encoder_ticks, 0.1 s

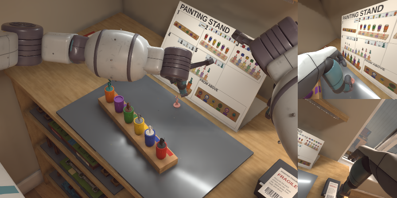R joints 105 55 -92 115 54 -74 72, 705 -207 400, 12 1 -99, 99 -10 12, 119, tips 21 -14 152, 30 130 154, 6 130 155. L joints 65 34 -71 91 23 -99 121, 767 209 102, 20 -5 -98, -39 -92 -4, 20, tips 24 -30 133, 26 -87 135, 9 -54 93. Torso joints 560. Camera 55 -473 997, 46 55 -70, 76 -64 0
3248,2675,1007,3361,2667,1202,2864,119,21,-14,152,30,130,154,6,130,155,2792,2436,1237,3082,2314,922,3420,20,24,-30,133,26,-87,135,9,-54,93,560

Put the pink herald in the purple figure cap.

3248,2675,1007,3361,2667,1202,2864,119,21,-14,152,30,130,154,6,130,155,2780,2431,1227,3064,2304,943,3429,20,24,-30,133,26,-87,135,9,-55,93,561
